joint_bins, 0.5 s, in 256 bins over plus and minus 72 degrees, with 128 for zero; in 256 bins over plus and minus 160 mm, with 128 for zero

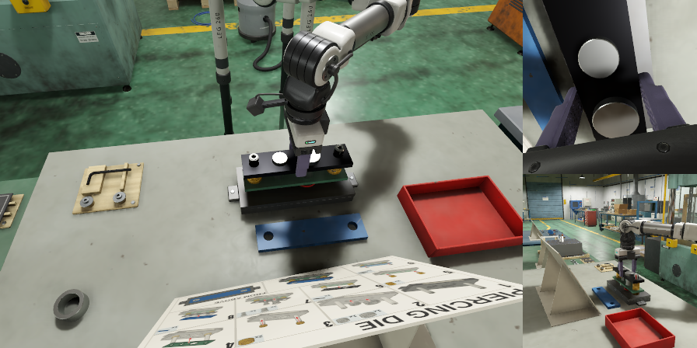R joints -45 99 87 96 81 93 40, 769 -29 102, -1 0 -100, -100 1 1, 56. Torso joints 617. Base. Camera 1161 -161 568, -61 9 -78, 15 99 -1

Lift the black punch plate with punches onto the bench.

128 131 125 127 125 131 129 106 128 128 128 128
